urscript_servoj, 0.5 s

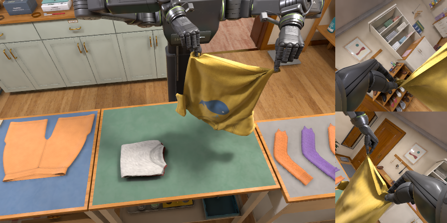R joints 128 45 -95 123 68 -62 69, 490 -51 1270, 40 17 -90, 83 35 43, 0, tips 12 33 105, 14 44 106, 6 38 53, -9 36 47, -18 35 43. L joints 110 55 -83 103 75 -55 34, 597 174 1273, 41 -17 -89, -83 34 -45, 0, tips 13 -34 105, 14 -45 106, 5 -38 53, -9 -36 47, -18 -35 43. Torso joints 746. Base. Camera 1080 -178 1695, -64 3 -77, 9 99 -4
servoj([2.2375, 0.7820, -1.6544, 2.1512, 1.1920, -1.0854, 1.2053]) # right
rq_move(255) # right
set_thumb([0.012, 0.033, 0.105]) # right
set_index([0.014, 0.044, 0.106]) # right
set_middle([0.006, 0.038, 0.053]) # right
set_ring([-0.009, 0.036, 0.047]) # right
set_little([-0.018, 0.035, 0.043]) # right
servoj([1.9235, 0.9518, -1.4408, 1.7912, 1.3083, -0.9543, 0.5998]) # left
rq_move(255) # left
set_thumb([0.013, -0.034, 0.105]) # left
set_index([0.014, -0.045, 0.106]) # left
set_middle([0.005, -0.038, 0.053]) # left
set_ring([-0.009, -0.036, 0.047]) # left
set_little([-0.018, -0.035, 0.043]) # left
set_torso([0.746])
set_base([0.000, 0.000, 0.0000])

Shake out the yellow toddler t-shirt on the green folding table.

servoj([2.1292, 0.8066, -1.6394, 1.8182, 1.5525, -0.9462, 0.5772]) # right
set_thumb([0.015, 0.056, 0.096]) # right
set_index([0.018, 0.023, 0.096]) # right
set_middle([0.006, 0.037, 0.053]) # right
set_ring([-0.009, 0.035, 0.047]) # right
set_little([-0.018, 0.034, 0.043]) # right
servoj([2.0626, 0.9296, -1.4804, 1.9789, 1.2957, -1.2664, 0.9191]) # left
set_thumb([0.015, -0.055, 0.096]) # left
set_index([0.018, -0.023, 0.097]) # left
set_middle([0.005, -0.037, 0.053]) # left
set_base([0.000, 0.000, -0.0001])
